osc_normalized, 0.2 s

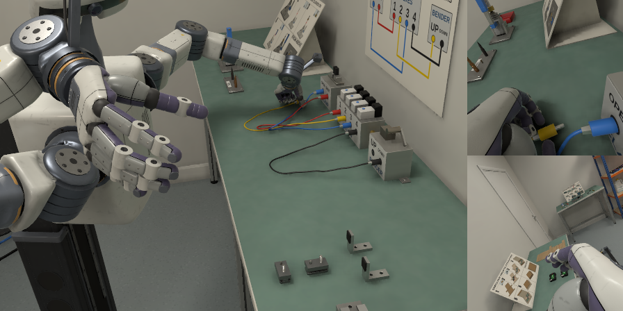R 343 -429 503, 94 -6 -35, -4 -100 7, 96, tips 15 -12 123, 21 106 124, 4 106 125, -13 107 122, -28 104 102. L 431 733 -3, 31 19 -93, 52 -85 0, 12, tips 18 -28 106, 17 -67 108, 6 -43 74, -10 -40 66, -22 -40 59. Base. Camera 467 -868 734, -15 85 -50, 99 13 -7

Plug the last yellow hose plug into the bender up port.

[0.000, 0.000, 0.000, 0.000, 0.000, 0.000, -1.00, 0.000, 0.000, 0.000, 0.000, 0.000, 0.000, 0.000, 0.000, 0.000, 0.000, 0.000, 0.000, 0.000, 0.000, 0.000, 0.000, 0.001, -0.004, 0.000, 0.000, 0.000, 0.74, 0.000, 0.000, 0.000, 0.000, 0.000, 0.000, 0.000, 0.000, 0.000, 0.000, 0.000, 0.000, 0.000, 0.000, 0.000, 0.000, 0.000, 0.000]
